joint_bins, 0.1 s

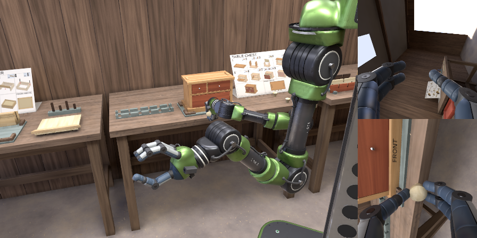R joints -17 1 102 -78 -59 -116, 600 -253 845, 49 -54 -68, -61 35 -71, 21, tips 0 -20 145, 12 18 146, -12 19 146. L joints 55 0 135 1 -71 0, 390 664 1114, 56 79 25, 15 21 -97, 40, tips 0 29 145, 12 -28 147, -12 -28 147. Torso joints 540. Base. Camera 28 1109 1489, 45 -79 -41, -88 -47 -5

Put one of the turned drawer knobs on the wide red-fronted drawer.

129 126 125 114 133 130 12 128 128 128 128 128 128 128 128 128 128 128 128 128 128 128 81 128 128 128 128 128 128 128 128 128 128 128 128 128
